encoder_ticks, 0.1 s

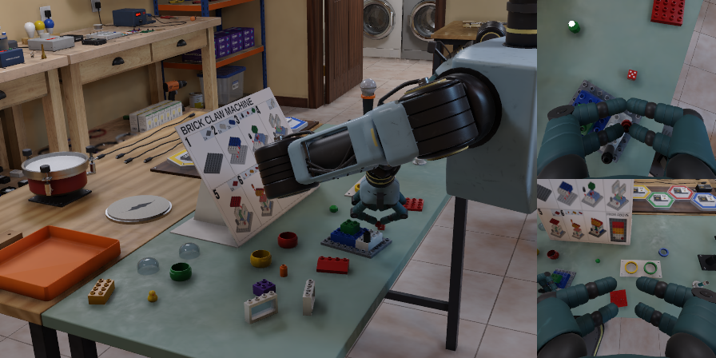R joints 91 110 -89 134 -95 48 -82, 441 -359 259, 66 22 -72, 31 -95 0, 20, tips 19 -18 109, 19 18 109, -19 18 109, -19 -18 109. L joints 66 14 -97 103 -134 63 -47, 391 -111 52, 26 -37 -89, -82 -58 0, 0, tips 19 7 108, 19 -7 108, -19 -11 110, -19 11 110. Torso joints 700. Base. Camera -382 1065 669, 64 -68 -35, -74 -67 -4
3089,3295,1034,3570,972,2597,1118,20,19,-18,109,19,18,109,-19,18,109,-19,-18,109,2802,2204,944,3223,525,2762,1514,0,19,7,108,19,-7,108,-19,-11,110,-19,11,110,700,0,0,2048

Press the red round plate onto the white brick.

3089,3295,1034,3570,972,2596,1118,20,19,-17,109,19,18,109,-19,18,109,-19,-18,109,2792,2205,935,3213,512,2750,1514,0,19,6,109,19,-6,108,-19,-7,107,-19,7,107,700,0,0,2048
